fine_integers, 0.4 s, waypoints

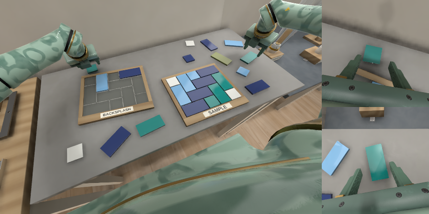R 492 -680 58, 13 -43 -89, -96 -27 -1, 66. L 712 101 54, 54 3 -84, 6 -100 0, 66. Base. Head -23 59. Camera 146 -26 453, 47 -20 -86, -39 -92 0
49212,-68021,5807,22432,-17083,5448,6555,71198,10060,5369,-29960,-931,-8864,6552,0,0,0,-3974,10351

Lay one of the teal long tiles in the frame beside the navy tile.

49554,-70436,2105,22465,-16982,5559,6555,71202,10065,5358,-29960,-934,-8860,6552,-11,-3,0,-3970,10350
